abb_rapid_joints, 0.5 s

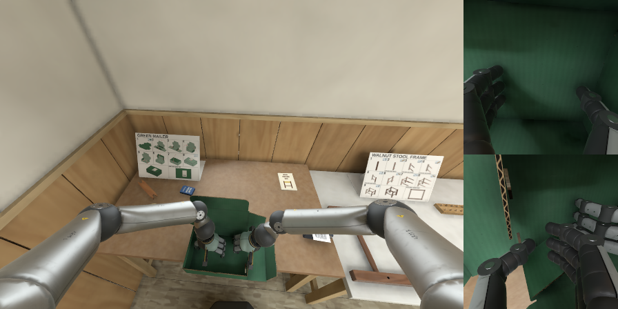R joints 56 32 -109 98 -33 -29 53, 400 -45 835, 14 32 -94, 5 94 32, 14, tips 0 -16 144, 23 15 147, 0 15 146, -23 16 147. L joints 52 24 -99 84 -59 -31 48, 400 102 800, 0 0 -100, 10 99 0, 100, tips 0 60 146, 23 -58 147, 0 -58 146, -23 -58 147. Torso joints 929. Base. Head 0 43. Camera 136 1 1661, 73 0 -68, 0 -100 0
T_ROB_R: MoveAbsJ [56.3,32.2,-108.5,98.2,-32.8,-28.7,52.7], vmax, fine, tool0;
T_ROB_R: g_MoveTo 13.7;
T_ROB_R: Set_thumb [0.0,-16.4,144.4];
T_ROB_R: Set_index [23.0,15.2,146.6];
T_ROB_R: Set_middle [0.0,15.0,146.4];
T_ROB_R: Set_ring [-23.0,16.0,146.5];
T_ROB_L: MoveAbsJ [51.9,24.3,-99.0,84.2,-59.5,-31.4,48.1], vmax, fine, tool0;
T_ROB_L: g_MoveTo 99.7;
T_ROB_L: Set_thumb [0.0,59.6,145.5];
T_ROB_L: Set_index [23.0,-57.7,146.6];
T_ROB_L: Set_middle [0.0,-57.8,146.3];
T_ROB_L: Set_ring [-23.0,-58.3,146.7];
Set_torso [928.8];
Set_base [0.0,0.0,0.0];
Set_head [0.1,42.9];

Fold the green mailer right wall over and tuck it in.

T_ROB_R: MoveAbsJ [58.7,50.1,-107.8,113.1,-26.7,-16.3,47.2], vmax, fine, tool0;
T_ROB_R: g_MoveTo 14.2;
T_ROB_R: Set_thumb [0.0,-16.7,144.5];
T_ROB_R: Set_index [23.0,15.5,146.7];
T_ROB_R: Set_middle [0.0,15.3,146.5];
T_ROB_R: Set_ring [-23.0,15.9,146.7];
T_ROB_L: MoveAbsJ [51.4,24.0,-99.5,82.8,-58.5,-31.2,47.1], vmax, fine, tool0;
T_ROB_L: g_MoveTo 97.9;
T_ROB_L: Set_thumb [0.0,58.6,146.3];
T_ROB_L: Set_index [23.0,-55.1,147.2];
T_ROB_L: Set_middle [0.0,-57.4,146.8];
T_ROB_L: Set_ring [-23.0,-61.5,146.5];
Set_torso [927.6];
Set_base [0.1,0.1,0.0];
